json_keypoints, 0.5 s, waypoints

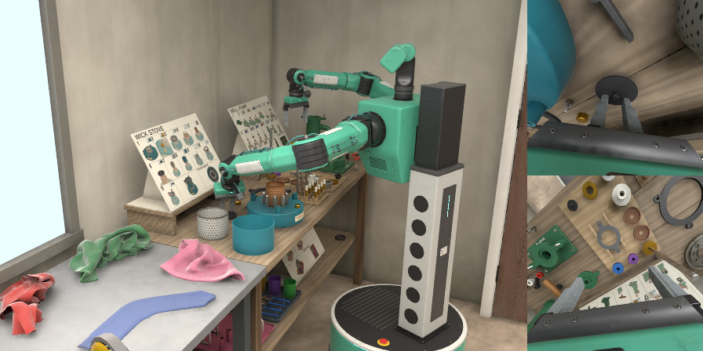R 573 80 1043, 0 0 -100, 0 100 0, 110. L 368 633 818, 38 -18 -91, 41 91 0, 24. Base. Camera -1226 1819 1570, 72 -62 -30, -65 -76 0
{"right": {"points": [573.1, 80.5, 1163.0, 572.8, 15.3, 1043.1, 572.8, 145.3, 1042.8]}, "left": {"points": [322.2, 654.3, 927.0, 377.0, 653.0, 818.0, 358.9, 613.1, 818.1]}, "base": [0.0, 0.0, 0.000]}

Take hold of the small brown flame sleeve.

{"right": {"points": [572.3, 80.1, 1163.3, 572.1, 15.0, 1043.3, 572.1, 145.0, 1043.2]}, "left": {"points": [305.0, 619.7, 1021.0, 353.2, 630.3, 907.6, 330.6, 575.1, 908.5]}}
